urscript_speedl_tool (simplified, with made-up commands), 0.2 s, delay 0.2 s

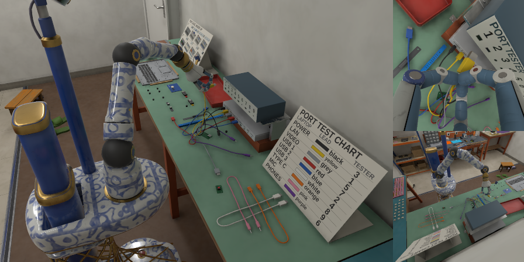R 34 720 1400, 58 79 19, 56 -22 -80, 0, tips 0 -7 133, 7 3 130, -4 8 134. Base. Camera 1722, -2 57 82, 100 3 0

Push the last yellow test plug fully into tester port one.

speedl(in_tool([0.028, 0.003, 0.070, 0.28, -0.17, 0.46]), a=5)
rq_move(224)
set_thumb([0.000, 0.000, 0.000])
set_index([0.000, 0.000, 0.000])
set_middle([0.000, 0.000, 0.000])
set_base([0.000, 0.000, 0.00])
